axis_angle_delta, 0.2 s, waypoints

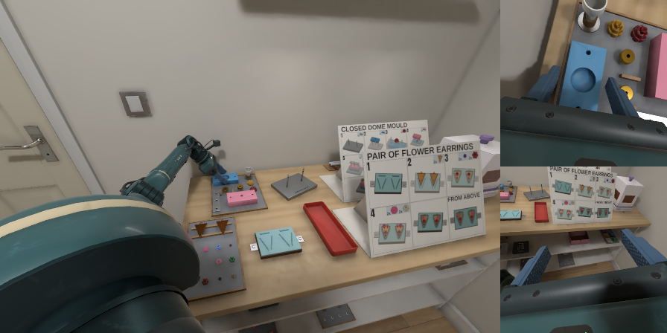R 299 -342 1128, 77 54 -34, 63 -67 38, 110. L 493 608 835, 52 -35 -78, -56 -83 0, 72. Base. Head 44 31. Camera 94 63 1284, 62 60 -51, 70 -72 0

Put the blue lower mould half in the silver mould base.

right position: 0.0 0.0 0.0
left position: 0.2 0.0 -0.2; rotation: 0.84 -0.28 0.47 0.1
base: 0.0 0.0 0.0
head: -0.1 0.0
